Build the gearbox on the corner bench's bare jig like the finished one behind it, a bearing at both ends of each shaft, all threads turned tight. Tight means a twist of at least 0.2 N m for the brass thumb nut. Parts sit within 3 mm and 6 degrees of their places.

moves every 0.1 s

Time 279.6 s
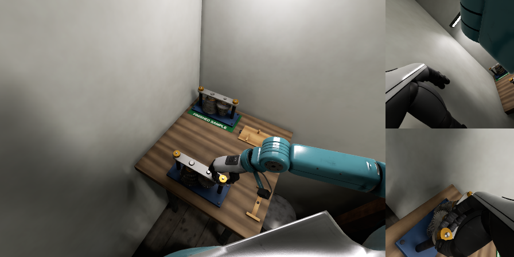C549 R524643318500600500407500538019t515526624i524557625m506563625e612580282 L405555234509584553480554418096t515512623i521394624m504394625e414593174 E484550

Rt502525492i497490495m499488495
Rt502519495i498492497m499491496
R500500500500501499500t502520494i498490496m499489495
R500499501500508499500t503523493i498488496m500488495
R500500501500516500500t503526491i497487495m500486494
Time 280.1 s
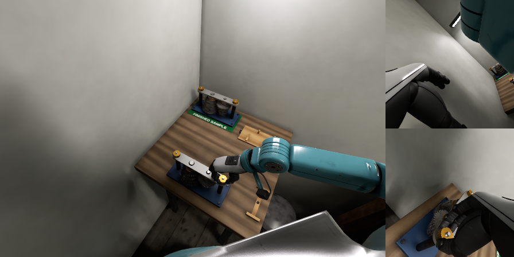C549 R524643318501600500409501542017t514527624i524556625m506562625e611581281 L405555234509584553480554418096t515512623i521394624m504394625e414593174 E484550

R500500501500521501500t504527490
R500500501500522500500t505528490
R500500502500522499500m499485493
R501500502500522499500t504527490i497487495m499482492
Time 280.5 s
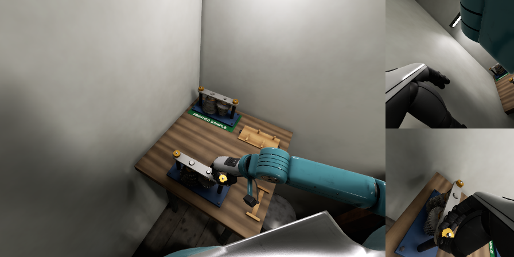C549 R523643318500600499426500568014t515529623i523554624m507563625e609588274 L405555234509584554480554418096t515512623i521394624m504394625e414593174 E484550

R502500502501522500500
R502500502501521500500
R503500503500517499500t506527490i498491496m497481492
R503500503500512499500
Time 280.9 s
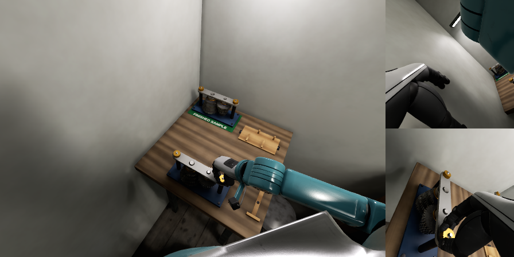C549 R523643318499600500449500586012t511529623i523551624m508563625e604595268 L405555234509584554480554418096t515512623i521394624m504394625e414593174 E484550

R504500503500509499500t509528490
R504500503500508499500
R504500503500507499500
R504500503500508499500t511527490i499493497m498480491
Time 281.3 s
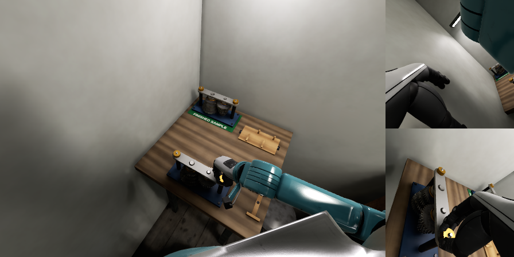C549 R523643318499600500458500591012t510530623i523551624m507564626e601598265 L405555234509584554480554418096t515512623i521394624m504394625e414593174 E484550

R501500500500499500500
hold
Rt511528489i498496498
hold
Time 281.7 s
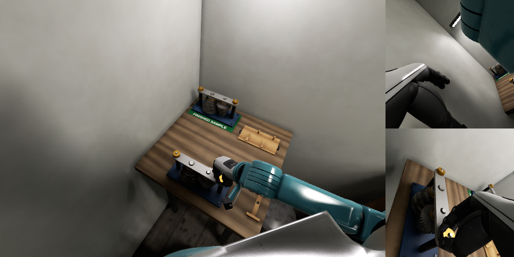C549 R523643317498600500457499590011t512530623i523549623m504564626e601598265 L405555234509584553479554418096t515512623i521394624m504394625e414593174 E484550

hold
R501500501t508521493i499497498m501484493
R501499501t503507498i500499499m501494498
Rt500499500i501500500m500501500
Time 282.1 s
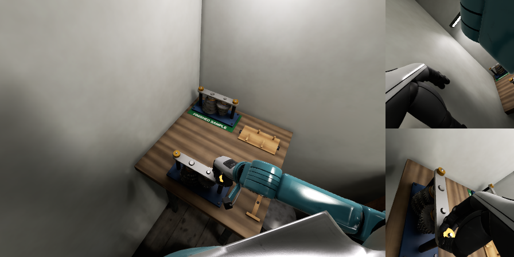C549 R523643318499600500457500590012t511530623i523550623m505564626e601598265 L405555234509584553479554418096t515512623i521394624m504394625e414593174 E484550

R501497501t500499500i500501500m499501500
R501489501t500498500i500502500m499501500
R503480502t500498500i500502500m499502500
R512475506t501495500i501508501m500505500
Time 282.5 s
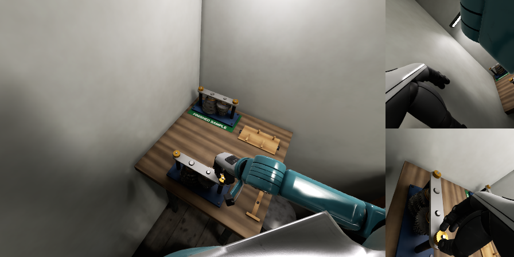C549 R524637318499600500458500591017t511527623i523553623m503567626e601597266 L405555234509584553479554418096t515512623i521394624m504394625e414593174 E484550

R523474512t502490500i501519501m501510499
R532476516t503489501i500521502m502511499
R536479518t502493501i500516501m502506499
R537480519t502497501i500508501
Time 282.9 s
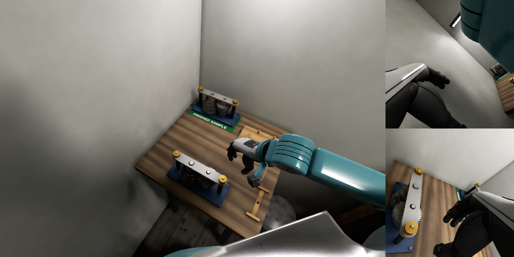C549 R536628324499600500458500591043t514517624i524573625m505577625e613585270 L405555234509584554479554418096t515512623i521394624m504394625e414593174 E484550

R536482518i500504500m501500500
R529489514
R520495510
R510499506
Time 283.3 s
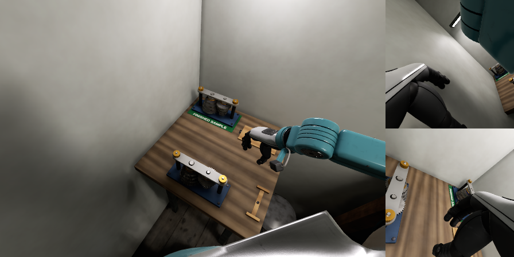C549 R549622331499600500457500590045t515516625i524577625m506577625e622570271 L405555234509584554479554418096t515512623i521394624m504394625e414593174 E484550

hold
hold
hold
hold
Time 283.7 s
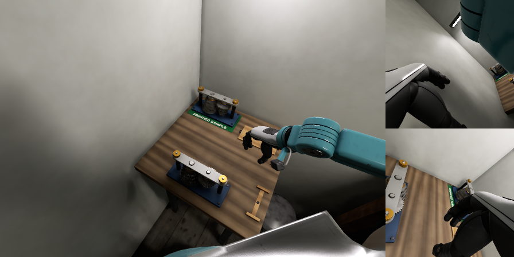C549 R549623331499600500458500591045t515516625i524577625m506577625e622569271 L405555234509584553480554418096t515512623i521394624m504394625e414593174 E484550

hold
hold
hold
hold
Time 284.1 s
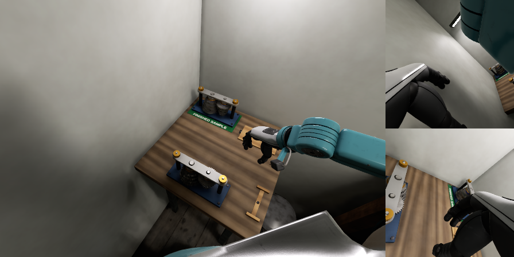C549 R549623331499600500458500591045t515516625i524577625m506577625e622570271 L405555234509584553479554418096t515512623i521394624m504394625e414593174 E484550

done
